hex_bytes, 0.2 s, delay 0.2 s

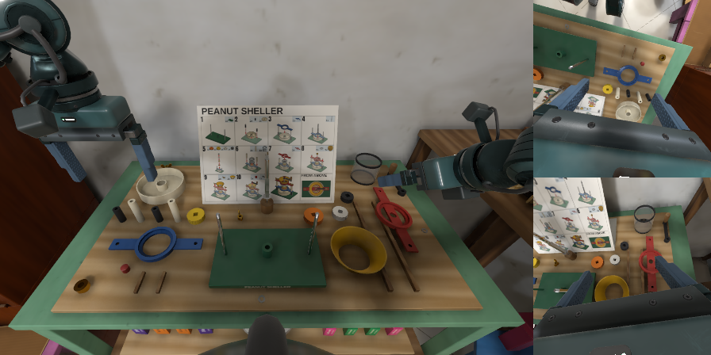R 291 298 356, -13 71 69, 98 -2 20, 110. L -251 238 295, 0 100 0, -100 0 0, 110. Base. Head 0 40. Camera 552, 0 64 77, 100 0 0

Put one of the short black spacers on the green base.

7B77E28208027E2821000800800800800800800000800800800800800
